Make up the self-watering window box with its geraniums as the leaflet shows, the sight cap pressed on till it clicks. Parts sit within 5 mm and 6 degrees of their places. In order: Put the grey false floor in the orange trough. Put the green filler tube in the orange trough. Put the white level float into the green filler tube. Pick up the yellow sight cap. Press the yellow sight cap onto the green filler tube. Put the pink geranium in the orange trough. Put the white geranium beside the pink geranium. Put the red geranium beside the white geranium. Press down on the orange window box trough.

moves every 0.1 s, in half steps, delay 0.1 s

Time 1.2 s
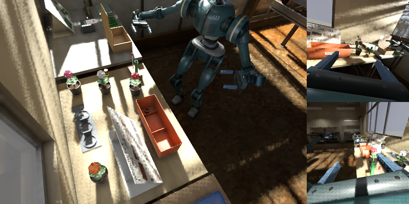C553 R490692551532506405408480468110e523706655 L614692441400507507507498600110e688727498

hold
R500492500
R500478500
R500460500
R500444500
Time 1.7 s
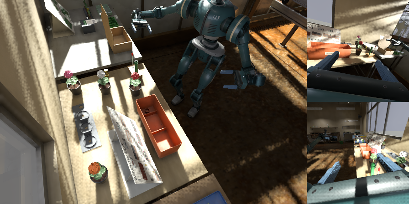C553 R489687551532506405408480468110e522703655 L614692441400507507507498600110e688727498

R500428500
R500418500
R500422500
R502434500
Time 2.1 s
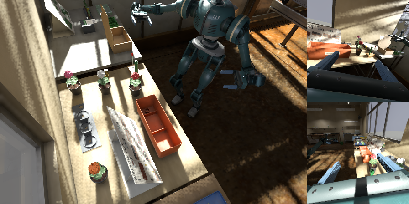C553 R489672551532507405408480468110e518697655 L614692441400507507507498600110e688727498

R500450502
R500466502
R500480500
hold
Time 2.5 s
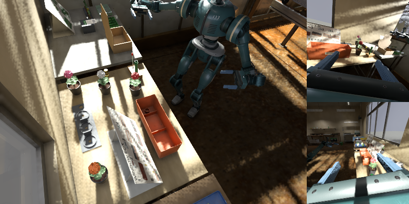C553 R490662551532507405408480467110e515691655 L614692441400507507507498600110e688727498

R500498500
hold
hold
B502501501
B508502505
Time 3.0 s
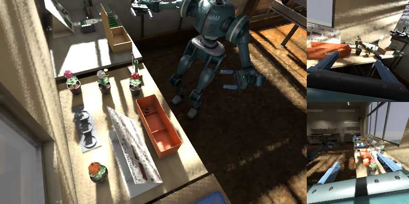C553 R490662551532506405408480467110e515691655 L614692441400507507507499600110e688727498

B517505510
B526508514
B534510518
B540512523
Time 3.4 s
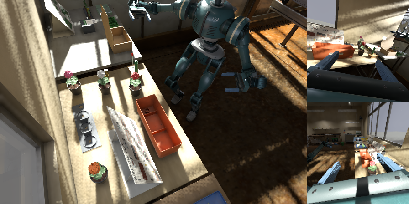C553 R487662538535506407409480464110e509691646 L614691432400507503503499600110e687727493

B546514527
B552517529
B557518532
B560519535
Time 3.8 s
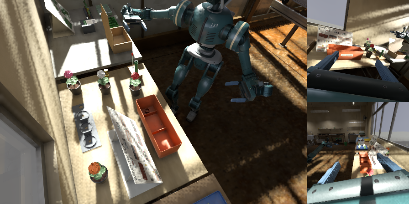C553 R480662501544506410413480456110e491691608 L618692409400507493493499600110e684727475

B562520536
B565521537
B565521537
B565521537
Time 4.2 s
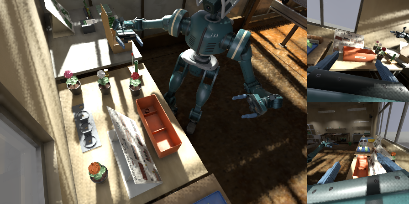C553 R478662464553506415418480447110e480691577 L624692385402507484483499599110e683727461

B562520536
B560520534
B557518532
B552516530
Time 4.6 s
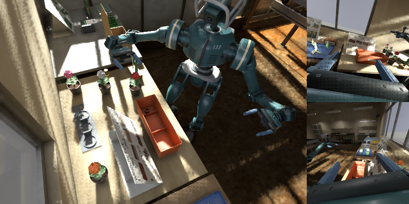C553 R480662422562506422424480438110e469691534 L633692360404507473473499596110e684727441

B545514526
B540513523
B533510519
B526508515
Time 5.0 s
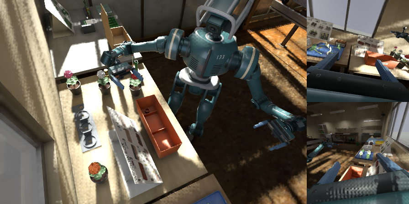C553 R484662390568506427429480432110e464691496 L643692341407507465465498594110e687727425

B518505510
B509503505
hold
hold
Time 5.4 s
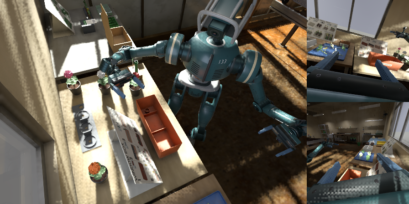C553 R486662383570506429431480431110e463691488 L645692337407507463463498593110e687727421

hold
hold
hold
R500500500
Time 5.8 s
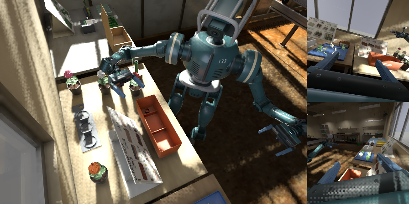C553 R486662383570506428431480431110e463691488 L645692338407507463463499593110e687727421

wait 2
R487502496504504499460
R473506493509510497460
R455510488513516496460
R442512484517522495460
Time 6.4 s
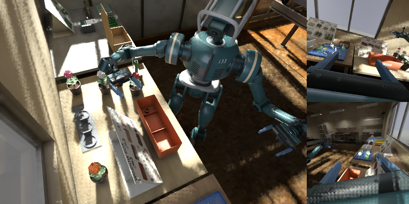C553 R481663382566509425427484434095e462688489 L645692338407507463463498593110e687727421

R431514480519526493460
R425516478522526492460
R425518478524526492460
R425518478524528492467
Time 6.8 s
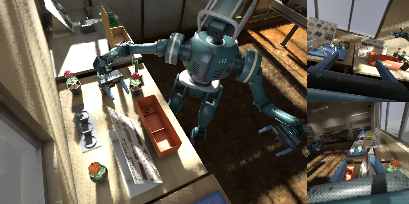C553 R468666378554517417417496445063e461682490 L645692338407507463463498593110e687727421

R420518480524530492500
R420516482521530494500
R420516482523528494500
R422518482524528492500
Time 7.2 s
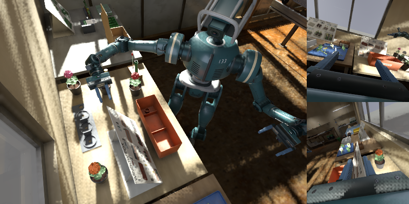C553 R449670374535531411406511467030e459675486 L645692338407507463463498593110e687727421

R422520482524530492500
R424520484523528494500
R424520484523528494500
R427522487522528492500
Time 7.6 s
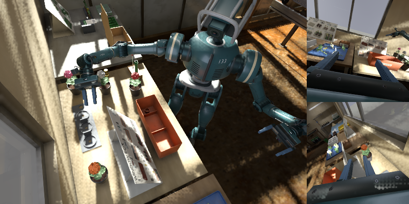C553 R431674370519546413403520490030e458677475 L645692338407507463463498593110e687727421

R434528492524530492500
R443534500523530494500
R454542510521528494500
R462552520523528494500
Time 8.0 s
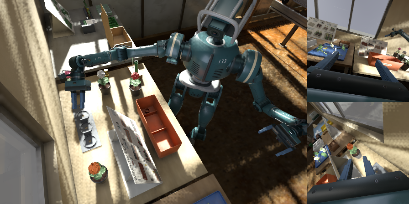C553 R418681369503560420405526515030e458676468 L645692338407507463463498593110e687727421

R473562528524528492500
R480566533524528492500
R481568537523528494500
R483568538523526494500
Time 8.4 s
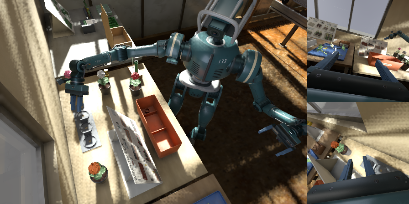C553 R412693374493572431411526537030e458676470 L645692338407507463463498593110e687727421

R485570538524526492500
R485568538522528492500
R485568538524528492500
R485568538524528492500
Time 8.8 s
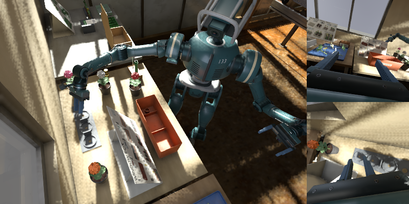C553 R409709382484583447422523559030e458677473 L645692338407507463463498593110e687727421

R487566536522526492500
R487566538524526492500
R487566538523528494500
R487564536523528494500
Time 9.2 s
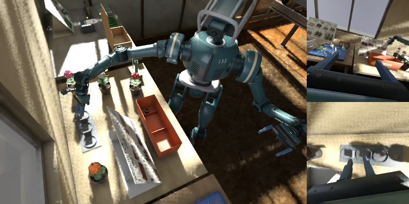C553 R405726392481593469440513579030e459680470 L645692338407507463463499593110e687727421

R488558534521524494500
R491550529517520495500
R494536521513516496500
R497524516509510497500
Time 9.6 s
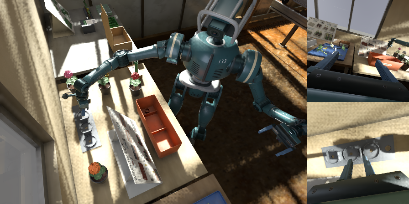C553 R403738399481597487455503589030e460683465 L645692338407507463463498593110e687727421

R499510508504504499500
R500504502
hold
hold
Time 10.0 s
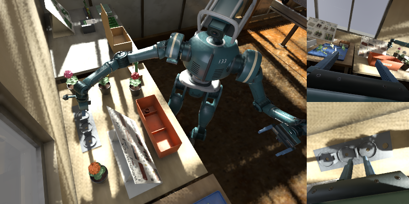C553 R403740401482598491458501591030e460683464 L645692338407507463463498593110e687727421

hold
Re497486504
hold
Re495476503
